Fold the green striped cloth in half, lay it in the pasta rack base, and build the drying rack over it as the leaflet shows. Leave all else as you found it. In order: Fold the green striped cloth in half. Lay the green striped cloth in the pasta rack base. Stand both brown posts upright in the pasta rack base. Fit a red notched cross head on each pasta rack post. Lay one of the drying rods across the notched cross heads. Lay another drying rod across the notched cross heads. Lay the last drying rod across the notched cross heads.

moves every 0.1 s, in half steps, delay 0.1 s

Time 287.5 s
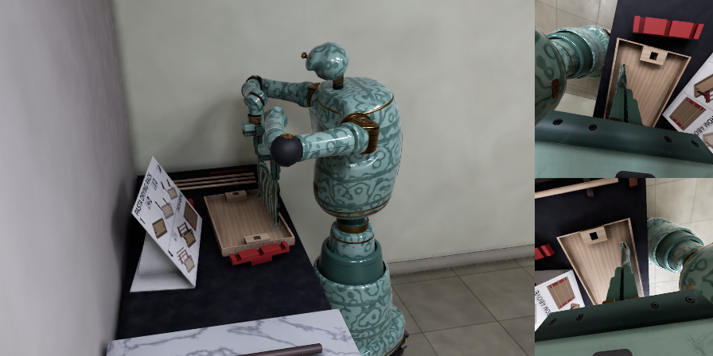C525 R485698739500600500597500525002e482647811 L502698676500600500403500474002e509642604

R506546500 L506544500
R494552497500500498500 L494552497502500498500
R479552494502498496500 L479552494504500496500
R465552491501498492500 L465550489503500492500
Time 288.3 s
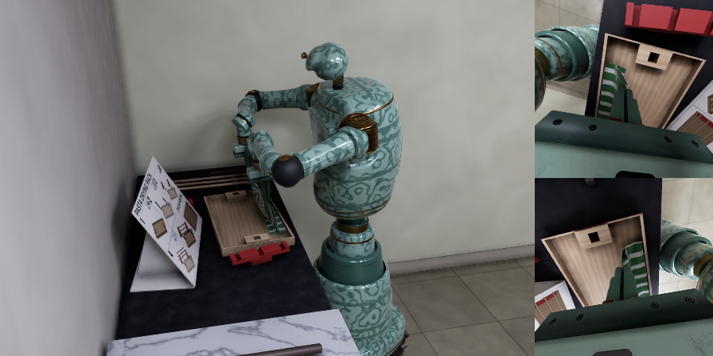C525 R475718736508600502596491526002e481662807 L492718673508600502404509474002e510658604

R451548484503500492500 L451548486503500492500
R451546486501500492500 L451548486503500492500
R451546486501500490500 L451548488503500492500
R453544486501500490500 L453544488503500490500
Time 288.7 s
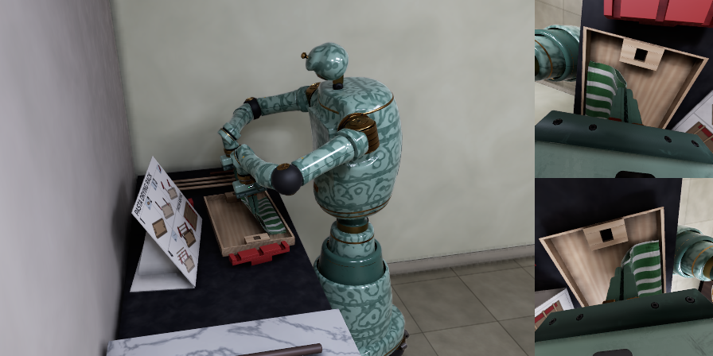C525 R465728733516599504595484525002e479669800 L481728670516599505405516475002e510666606

R457538488503500490500 L457538490503500490500e492532527
R463532489503500490500 L463532491503500490500
R467528489503500488500 L467528491503500488500
R467526491503500488500 L469524491503500488500
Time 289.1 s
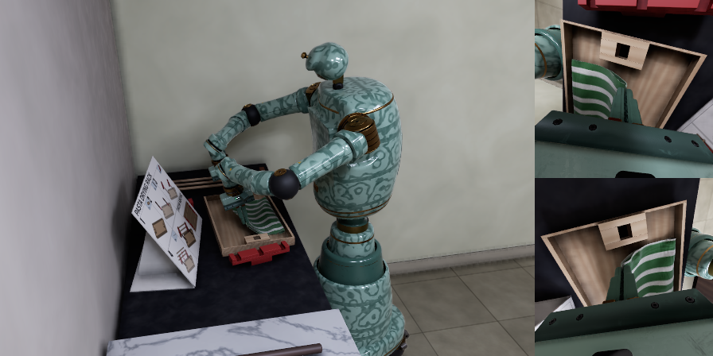C525 R456736731524597506594475525002e477673791 L472736668524597507406525475002e508672611

R467526491503500488500 L469526493503500488500
R469526491505500488500 L467526493503500488500
R469524491505500488500 L467524493503500488500
R469524491503500488500 L469524491503500488500
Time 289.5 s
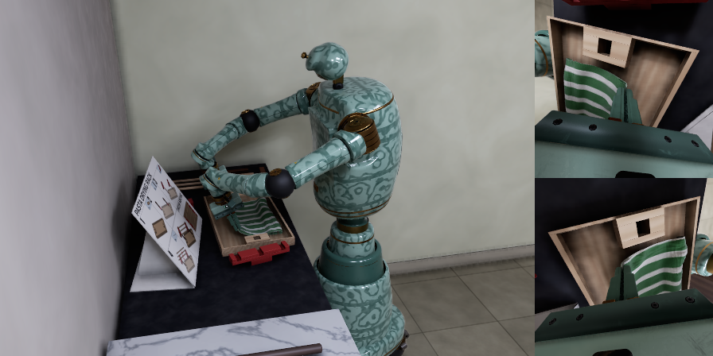C525 R449742729534593509590464524002e476676780 L465742666534594509409535476002e505675619

R473522492503500490500 L473522492503500488500
R481516494503500492500 L480516496503498492500
R488510495502500496500 L488508497502500496500
L496504496500500498500
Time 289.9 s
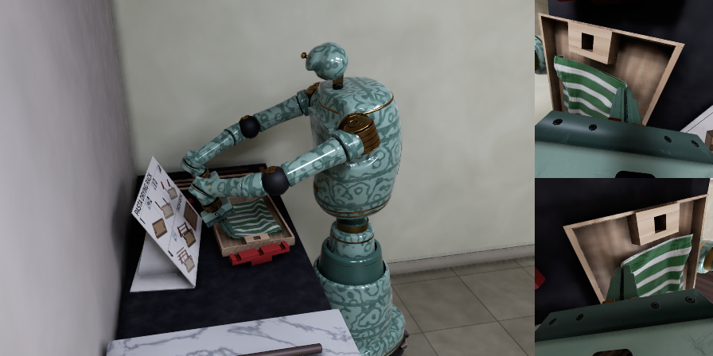C525 R444747728542590511587457523002e476678766 L460747665541590512413543477002e502677630

R498500500500500500500
L500500500
hold
R502498500
